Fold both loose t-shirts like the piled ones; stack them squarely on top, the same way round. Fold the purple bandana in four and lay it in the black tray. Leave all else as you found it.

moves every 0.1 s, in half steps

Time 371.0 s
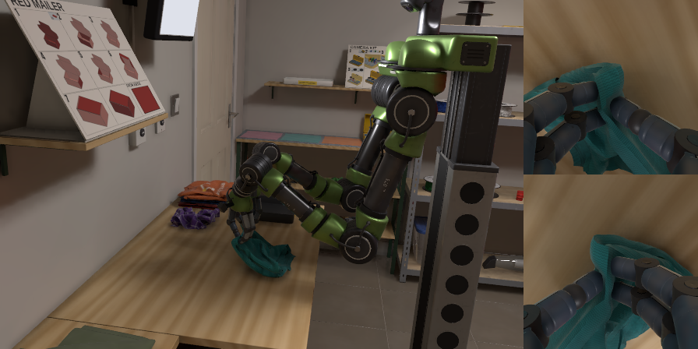C515 R498642617503600500584498555003t500487644i512507645m488505647e584626648 L493642586503600499430503571003t500507643i512484644m488492647e576628554

R508426500505500524500 L508426500503508524500
R506426502505500524500 L506426500503508524500
R502426504505500524500t500518492i500490496m500484492 L502426502503508522500
R498428508503500522500t500512496i500495498m500489495 L496428506503506522500
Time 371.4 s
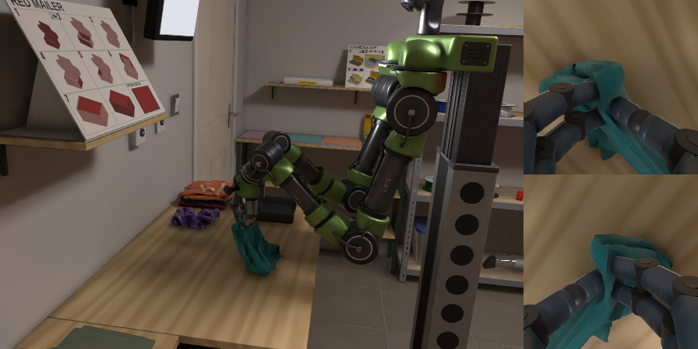C515 R498631617490599502583507555003t500486644i512507645m488505647e586626647 L493630586490599501433492574003t500507643i512484644m488492646e577629553

R492428512503500522500t500510497i500497499m500491496 L492428512503506522500
R488430516503500522500t500510496 L486430516501506522500
R483432520503500522500t500510496 L483432520501508522500
R479434523503500520500 L479434521501508522500
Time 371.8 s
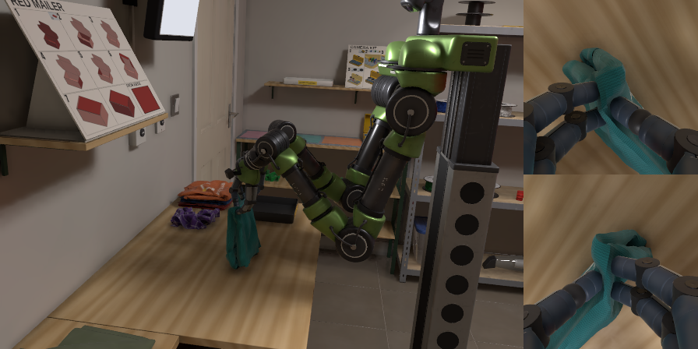C515 R496621619480598504582515555004t500486645i512508645m488505647e584625646 L491621588480598503437485576002t500507643i512484644m488492646e574628555

R475438527503500520500 L477436525501506522500t500485493i500507498m500516493
R473442531503500520500 L473440529501506522500t500483491i500508497m500517491
R469446537503500522500 L469448535501506520500
R467452541503500520500 L467452541501506520500
